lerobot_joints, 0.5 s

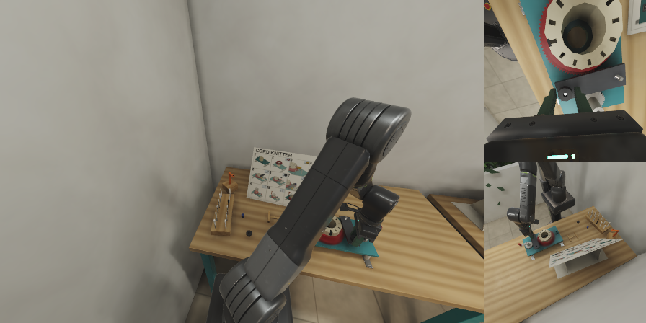R joints 49 43 91 0 47 -121, 331 -407 926, 0 0 -100, 95 -30 0, 35. Torso joints 502. Base. Camera -81 7 1562, 82 8 -57, 10 -100 0
{"j1.pos": 48.5, "j2.pos": 42.7, "j3.pos": 90.6, "j4.pos": -0.2, "j5.pos": 46.6, "j6.pos": -121.1, "grip.pos": 32, "t1.pos": 502.5, "forward.pos": 0.0, "left.pos": 0.0, "turn_left.pos": 0.0}

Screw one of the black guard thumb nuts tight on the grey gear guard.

{"j1.pos": 48.5, "j2.pos": 42.6, "j3.pos": 90.8, "j4.pos": -0.2, "j5.pos": 46.2, "j6.pos": -162.7, "grip.pos": 0, "t1.pos": 502.5, "forward.pos": 0.0, "left.pos": 0.1, "turn_left.pos": 0.0}
